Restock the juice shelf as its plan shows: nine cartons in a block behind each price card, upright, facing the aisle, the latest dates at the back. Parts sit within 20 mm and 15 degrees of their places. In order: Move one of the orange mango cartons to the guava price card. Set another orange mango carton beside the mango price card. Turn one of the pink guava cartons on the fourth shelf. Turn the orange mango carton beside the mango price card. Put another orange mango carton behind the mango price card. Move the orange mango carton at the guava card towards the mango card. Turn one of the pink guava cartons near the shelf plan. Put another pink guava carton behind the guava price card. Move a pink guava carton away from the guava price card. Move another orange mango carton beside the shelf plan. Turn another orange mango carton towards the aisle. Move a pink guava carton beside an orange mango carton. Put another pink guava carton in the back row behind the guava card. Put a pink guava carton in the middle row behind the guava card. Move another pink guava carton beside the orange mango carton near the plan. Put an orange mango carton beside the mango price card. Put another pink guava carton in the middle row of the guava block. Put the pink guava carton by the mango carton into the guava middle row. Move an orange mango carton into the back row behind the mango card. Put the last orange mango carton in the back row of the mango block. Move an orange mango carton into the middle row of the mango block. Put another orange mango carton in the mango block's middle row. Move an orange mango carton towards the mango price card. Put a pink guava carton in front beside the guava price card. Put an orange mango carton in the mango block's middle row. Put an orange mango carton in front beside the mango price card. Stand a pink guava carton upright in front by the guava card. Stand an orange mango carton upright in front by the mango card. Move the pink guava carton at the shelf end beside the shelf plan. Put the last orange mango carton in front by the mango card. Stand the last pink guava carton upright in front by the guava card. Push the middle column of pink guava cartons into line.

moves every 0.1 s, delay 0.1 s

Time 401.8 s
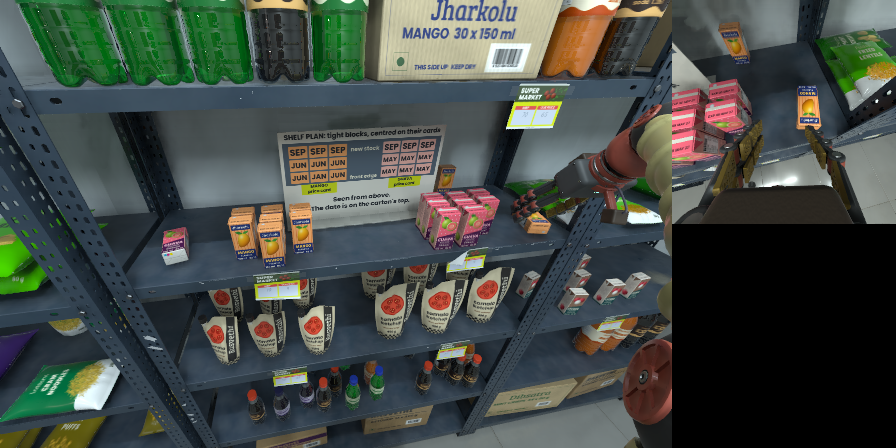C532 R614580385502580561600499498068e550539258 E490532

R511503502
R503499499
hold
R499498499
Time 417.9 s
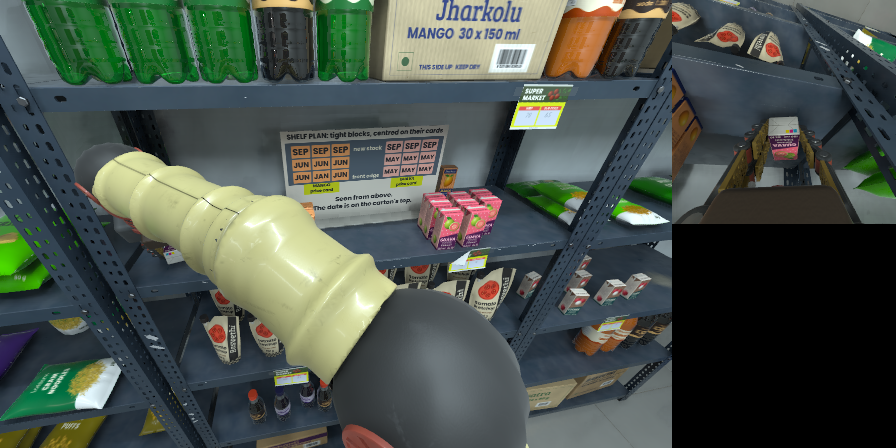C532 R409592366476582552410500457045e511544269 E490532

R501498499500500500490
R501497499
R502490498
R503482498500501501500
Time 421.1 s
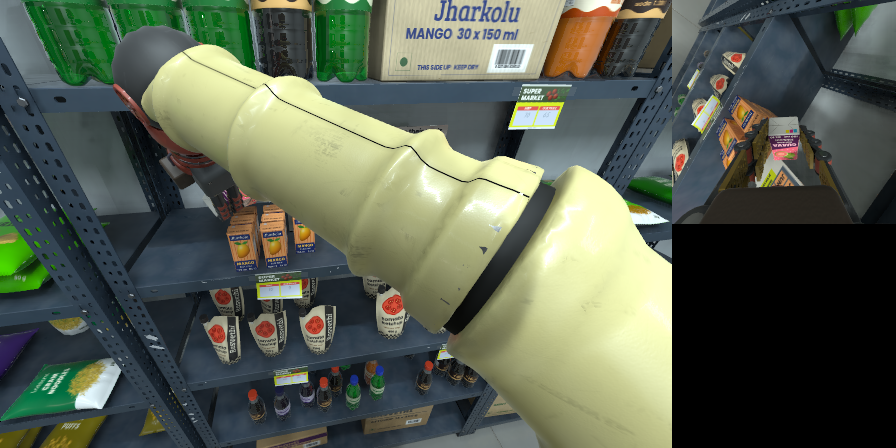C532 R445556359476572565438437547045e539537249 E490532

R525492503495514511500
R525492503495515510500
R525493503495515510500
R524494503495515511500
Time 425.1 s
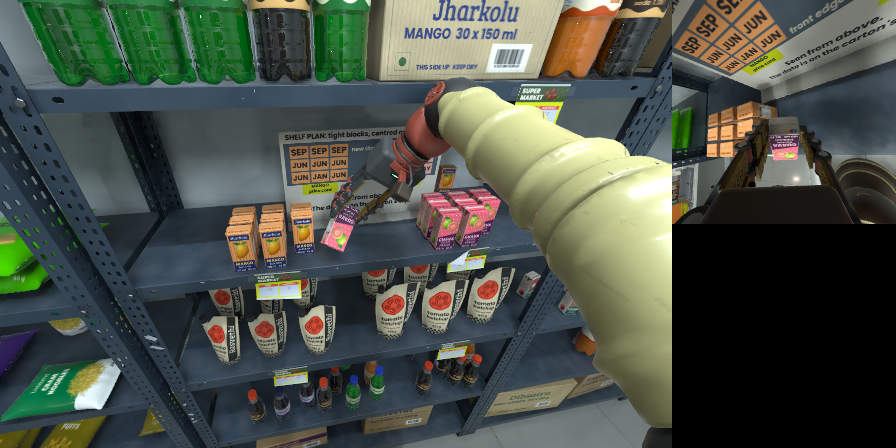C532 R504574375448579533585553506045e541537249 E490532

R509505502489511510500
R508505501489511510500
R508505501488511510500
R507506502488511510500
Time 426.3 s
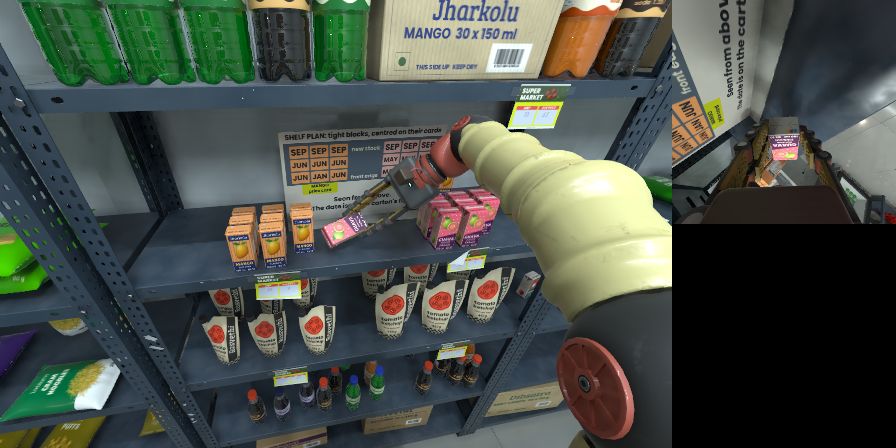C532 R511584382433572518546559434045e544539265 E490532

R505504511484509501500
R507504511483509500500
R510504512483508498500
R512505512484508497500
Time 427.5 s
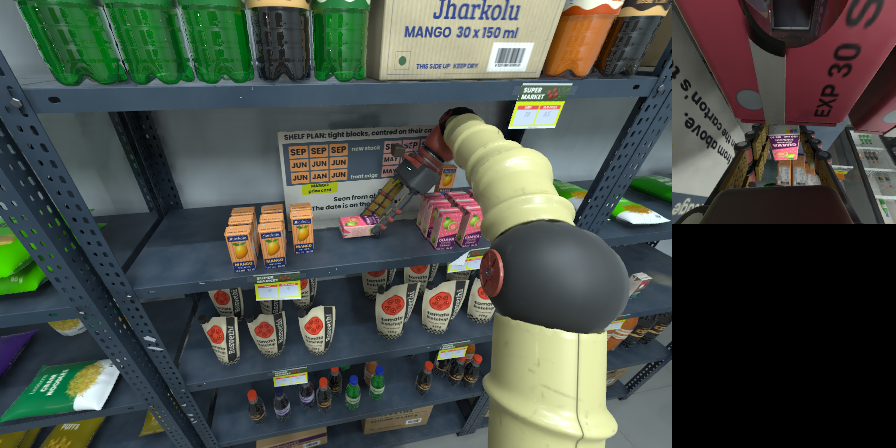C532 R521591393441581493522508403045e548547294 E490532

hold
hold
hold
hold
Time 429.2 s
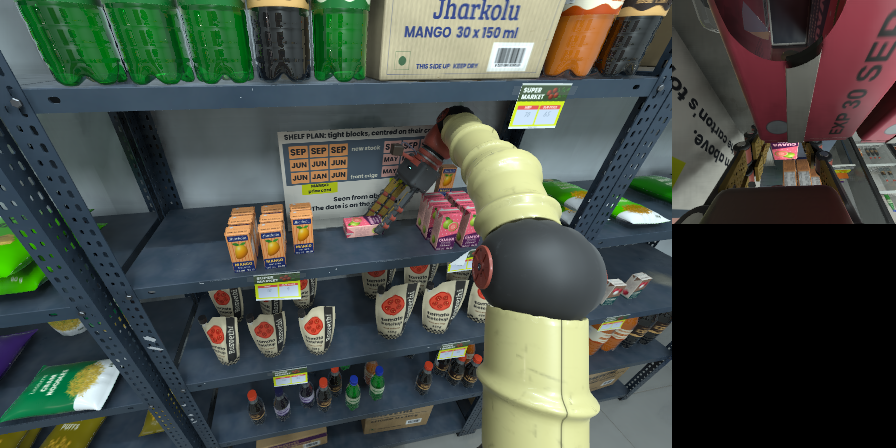C532 R524593395444582490518500402049e548549299 E490532

hold
hold
hold
hold
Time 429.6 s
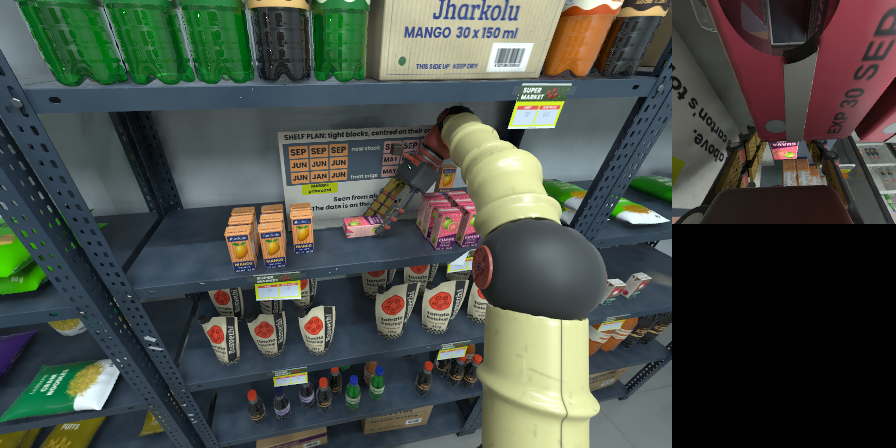C532 R524593396444582490518500402058e548549299 E490532

R495494499500501502510
R489490499500501504500
R485486498500502506500
R483484497500503508500
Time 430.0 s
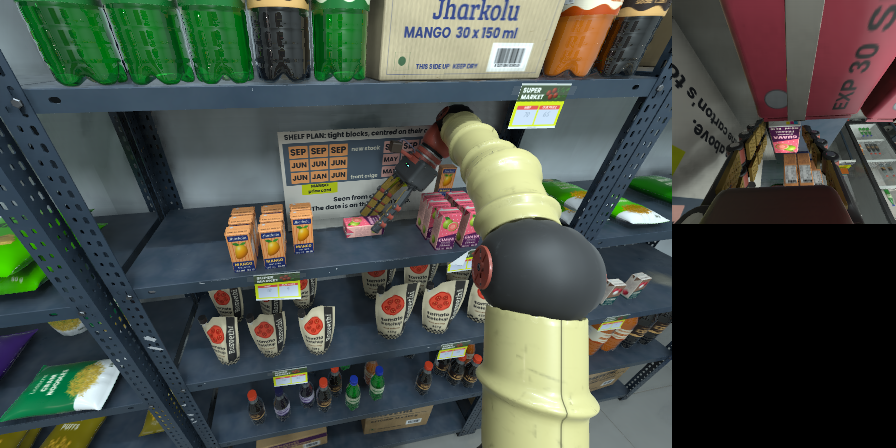C532 R520590396441580490517501402058e548549299 E490532

R478480496501505512500
R473479497501506515500
R473483497502508515500
R478489499503510514500
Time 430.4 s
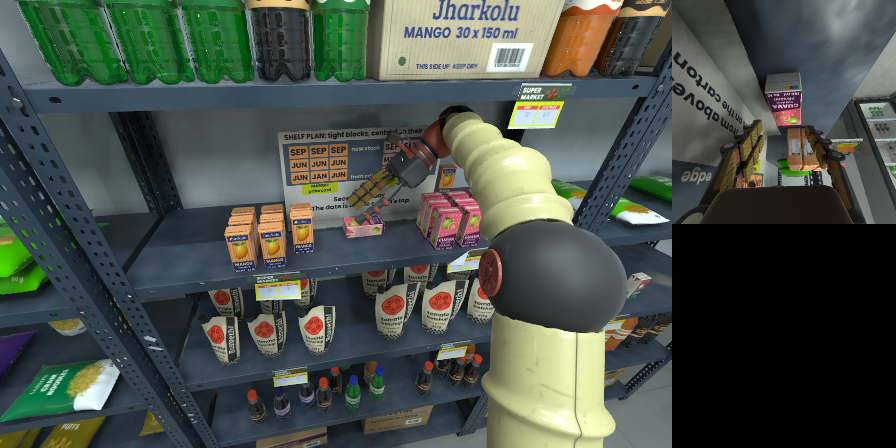C532 R510582395427568496509504401068e548547295 E490532

R487494498504512512500
R497497499505514510500
R507497500505515510500
R516495502506516509500
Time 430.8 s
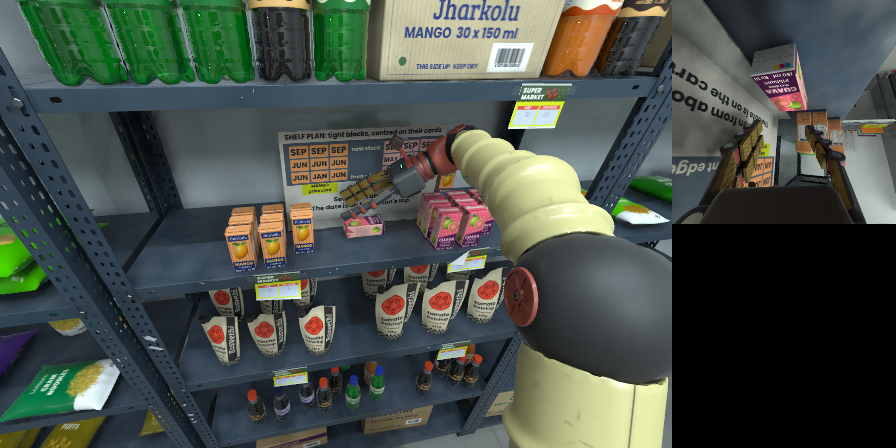C532 R506580395417554514490511401068e547543283 E490532

R524492503506517507500
R529486503506517507500
R534484504506517506500
R537483505505518505500
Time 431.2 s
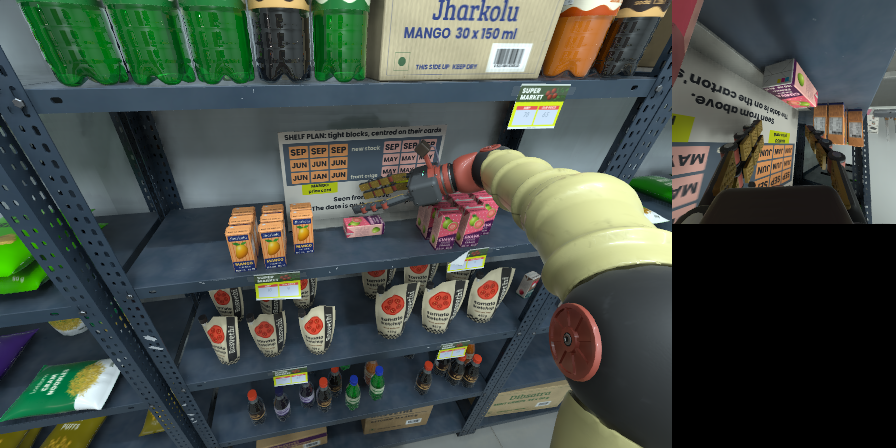C532 R516576397418541539464516408068e547540270 E490532

R540484505505518506500
R542486505506517506500
R544489505506517506500
R545490506505518506500
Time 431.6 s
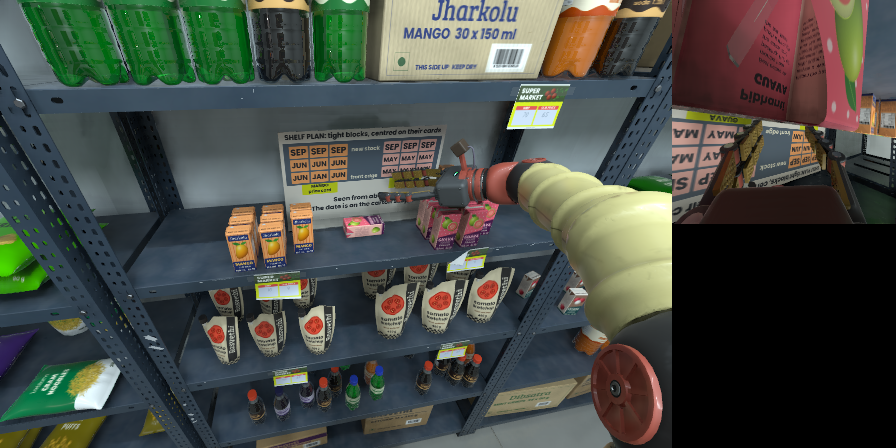C532 R534570400428530563440519422068e546538260 E490532

R547492507504518506500
R550495510504518506500
R552497515503517505500
R551499520500517504500
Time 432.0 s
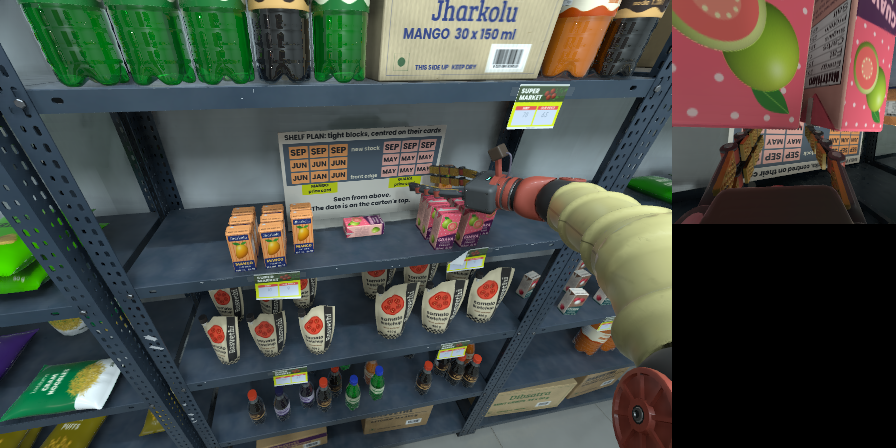C532 R556568404445519581420517442068e546538256 E490532

R549501526498517503500
R545502529496516502500
R538503530493516502500
R530503530491515502500
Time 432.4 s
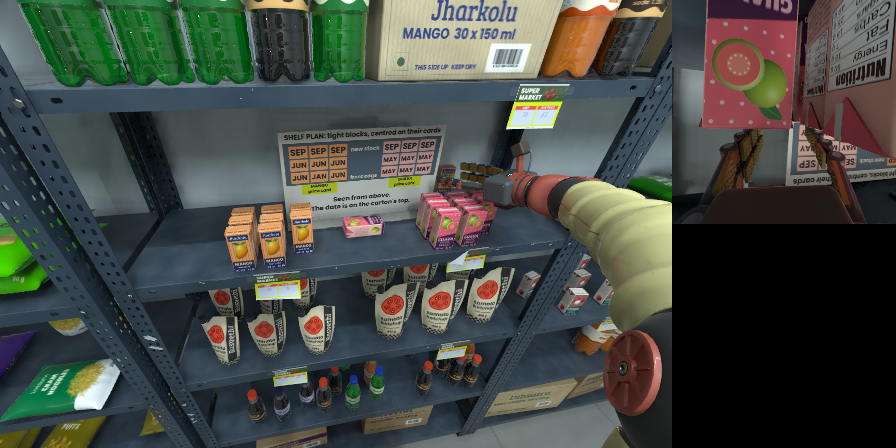C532 R576569416464521591408510462068e549539261 E490532

R519505530490514501500
R510506530490513501500
R503505527493511501500
R500503522495508501500
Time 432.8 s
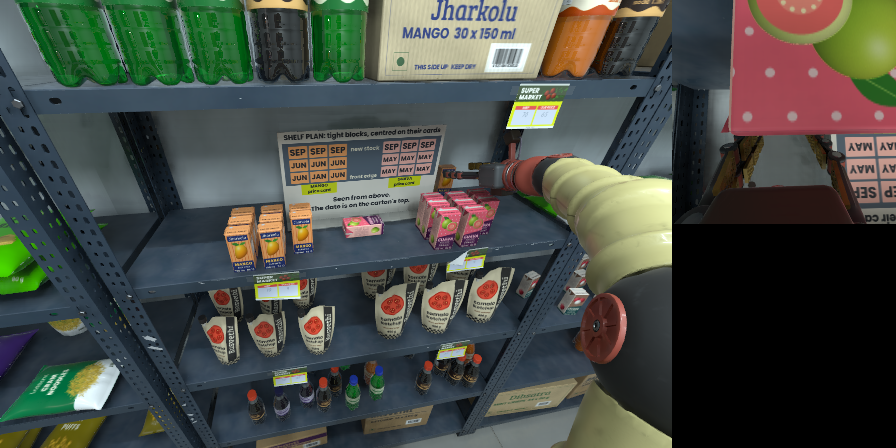C532 R585573429482534592402503479068e552540269 E490532

R498501512497505500500
hold
hold
hold
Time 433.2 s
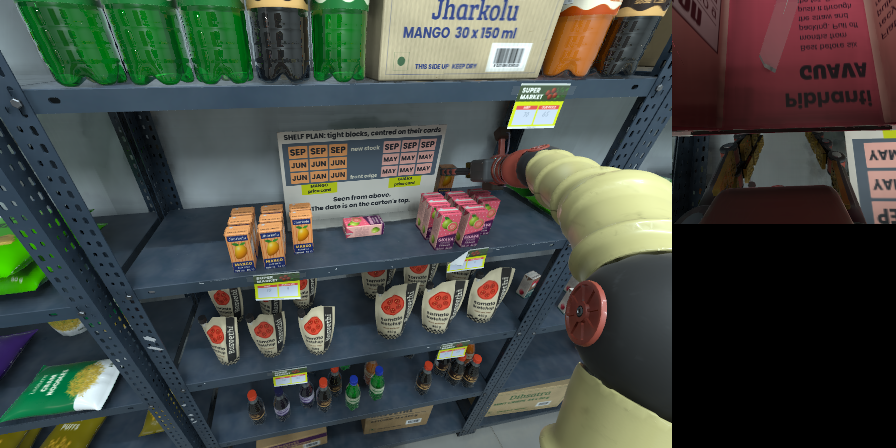C532 R585574433487538592401502485068e553540273 E490532

hold
hold
hold
hold
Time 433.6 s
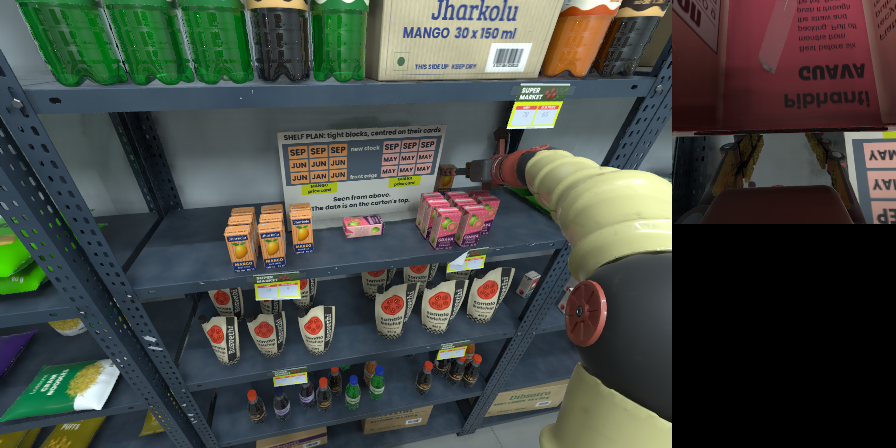C532 R585574433487537592401502485068e552540273 E490532

R498498498
hold
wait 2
R497498508500503501500
R496497518500505502500
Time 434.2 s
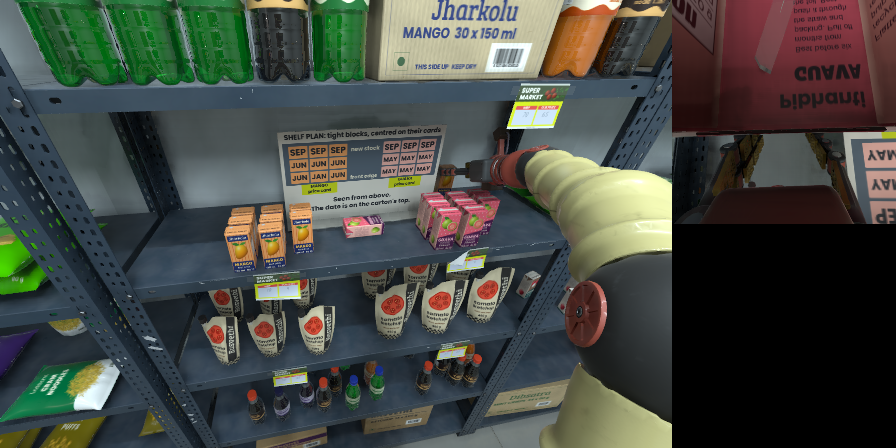C532 R584574433487537592401502485068e552540273 E490532

R496500519499505501500
R499503514498504500500
R499505508496503500500
R499508507495502499500
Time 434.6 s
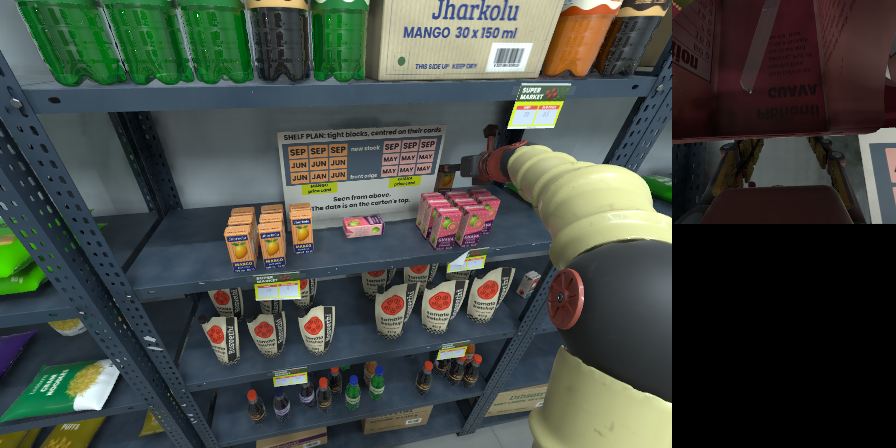C532 R583575441493539592400501492068e553541278 E490532

R499507509496501499500
R498506510
R498501506
hold
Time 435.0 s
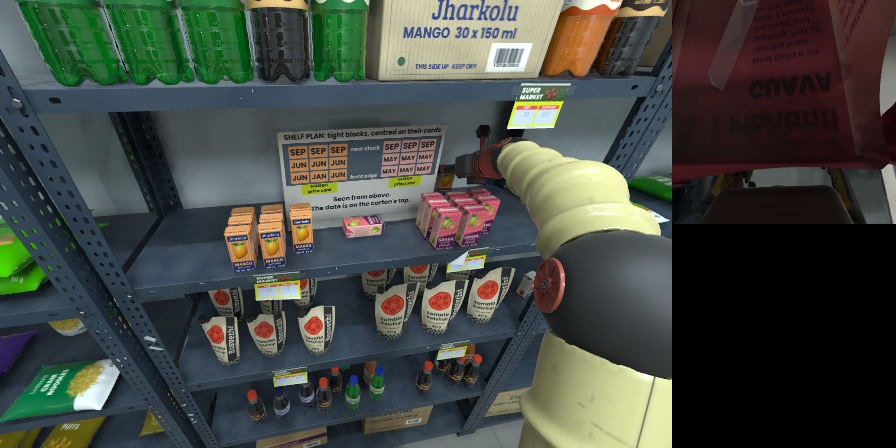C532 R583578446495545589400501494068e554543284 E490532

R499497497501500500500
R499498498501500500460
R499498499500500500460
R499498499500500500460
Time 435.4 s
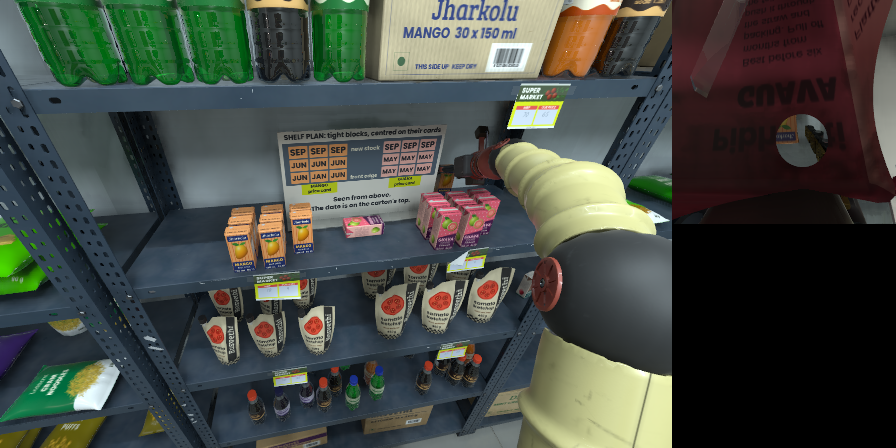C532 R583579446495544590400501494068e554543284 E490532

hold
R499498498500500500460
R499498498500500500460
R499498499500500500460
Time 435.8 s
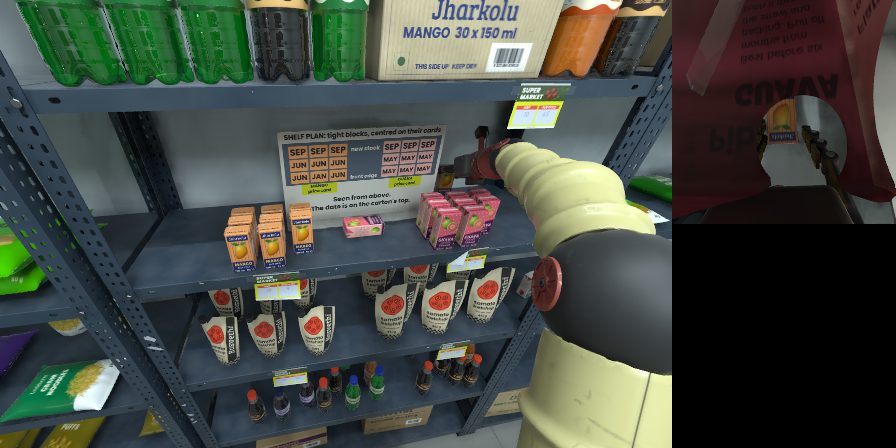C532 R583579446495544589400501494053e554543284 E490532

R499499499500500500460
R499499499500500500490
R499499498500500500490
R499498498500500499490
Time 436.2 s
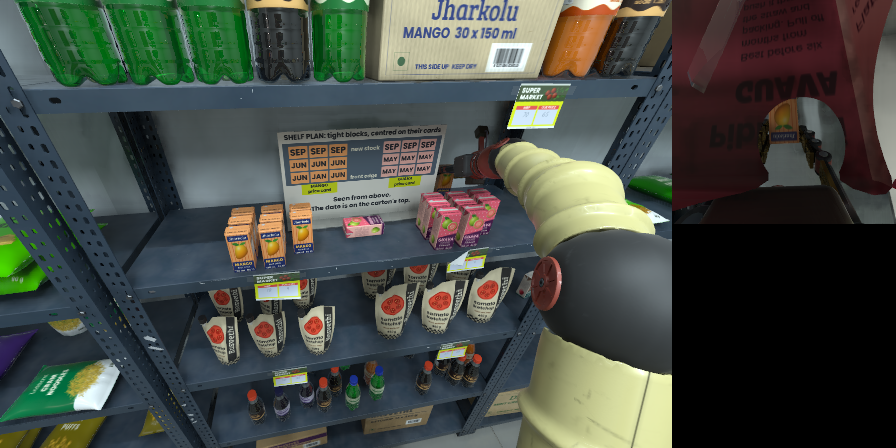C532 R583579446495544589400501494045e554543284 E490532

R499497496501499497500
R499496494501498494500
R499495492501498493500
R499495492502498493500
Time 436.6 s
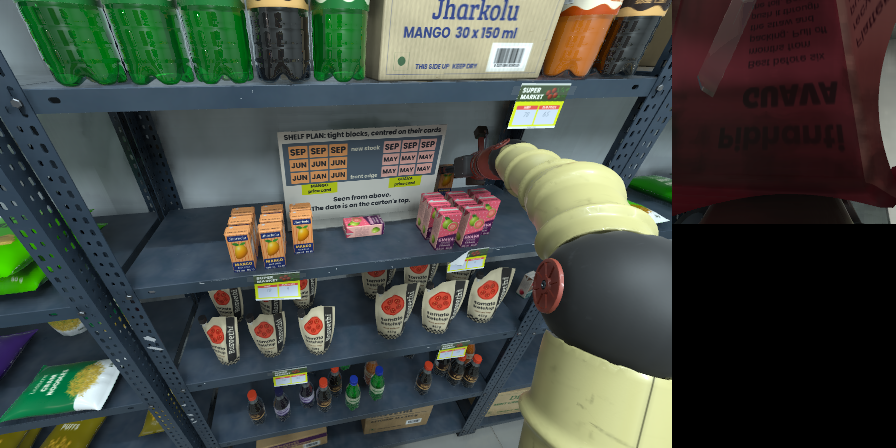C532 R583578445495544590400505492045e553542283 E490532

hold
R499496497
hold
hold
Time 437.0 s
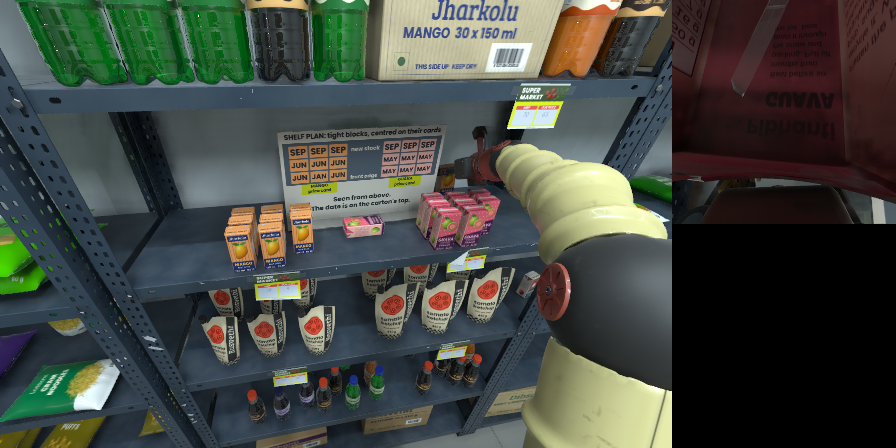C532 R583577443496543590401511491045e553542281 E490532

R498497495501498495500
R497496491501497490500
R496493486502496486500
R497491484503494484500
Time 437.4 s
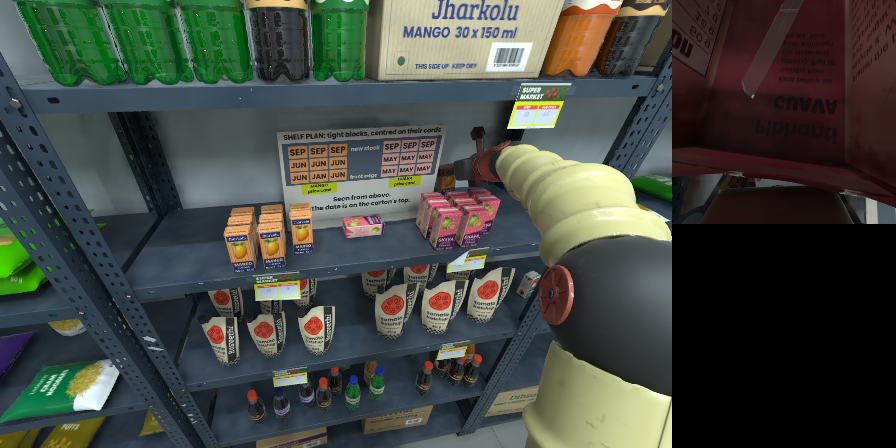C532 R582577442497542591402519488045e552541279 E490532

R498491484502494483500
R498493484502494482500
R497491485502494482500
R497491484501494482500
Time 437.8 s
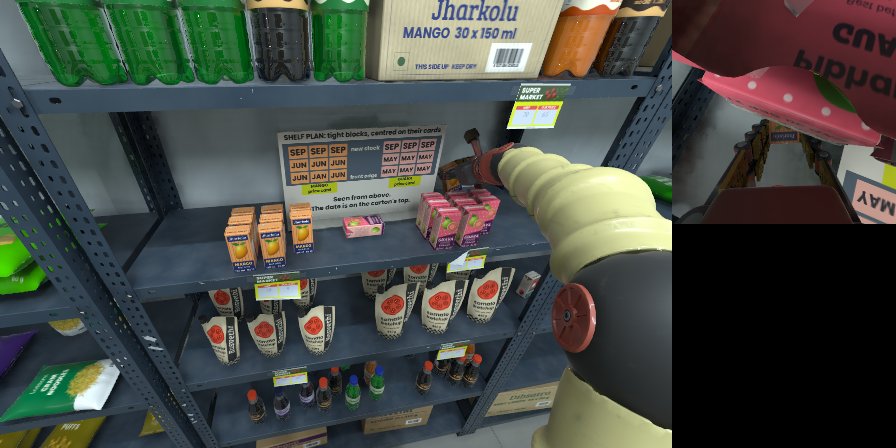C532 R582574436500539592412544481045e549540272 E490532

R497491485501494482500
R497491485501494482500
R497490485501494482500
R497490485501494482500
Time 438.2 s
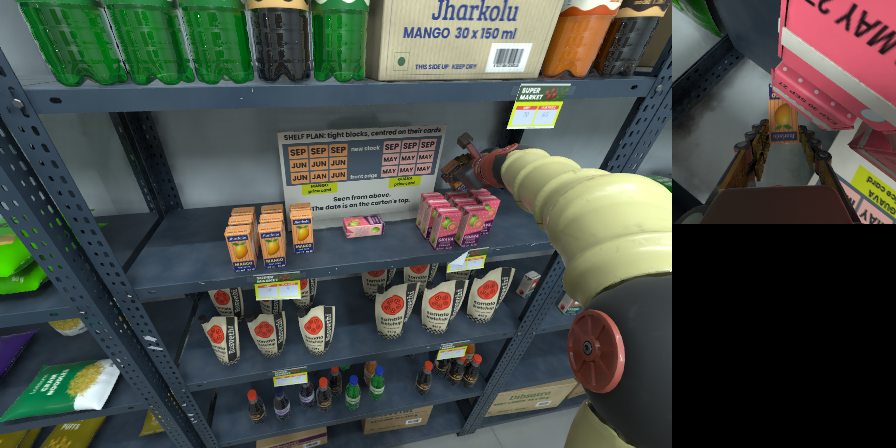C532 R581571430502537593429566475045e547539266 E490532

R497491485501494482500
R496490485501494482500
R496490485500494482500
R496492486500494482500
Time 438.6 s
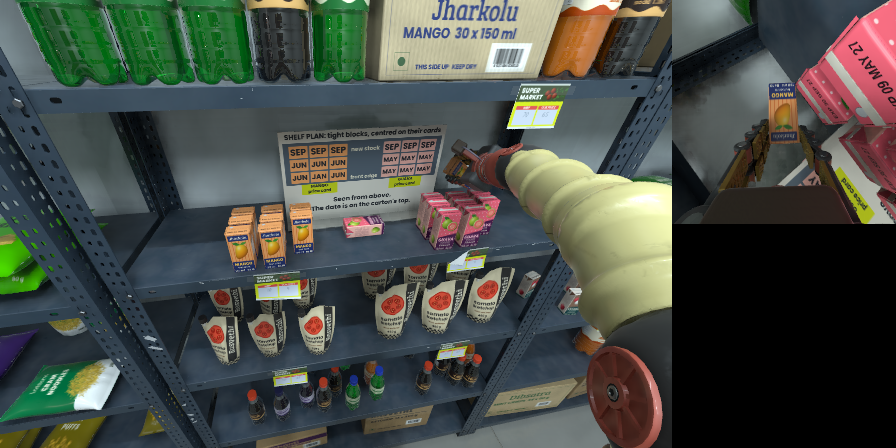C532 R579568424504535594453583471045e545538259 E490532

R496492486500493482500
R495493485500493482500
R495493485500494482500
R494493486501494482500
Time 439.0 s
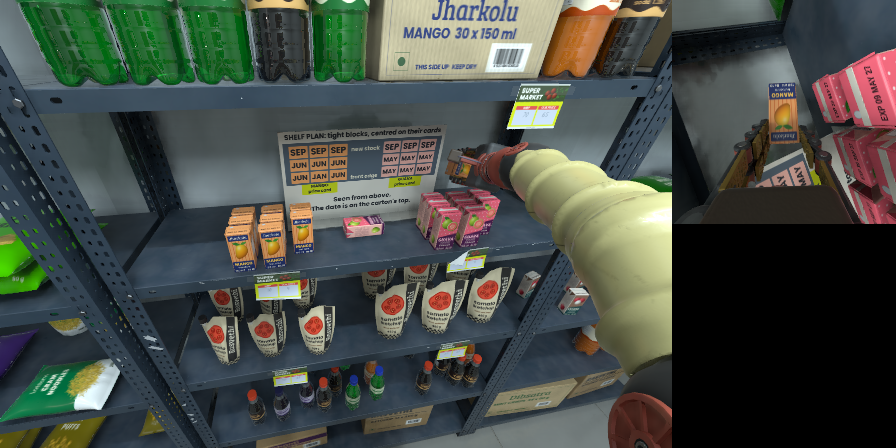C532 R578565418504534594480592467045e543538253 E490532

R493494486500494482500
R492495486500494482500
R492495486500493482500
R491496487499493482500
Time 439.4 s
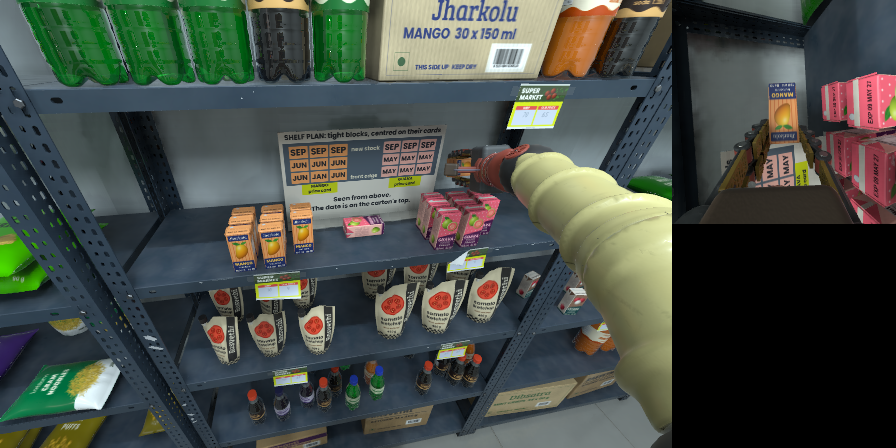C532 R575563412504533594509594467045e541539247 E490532

R490496487499493482500
R490497487500493482500
R490497487500493482500
R489497488500493483500
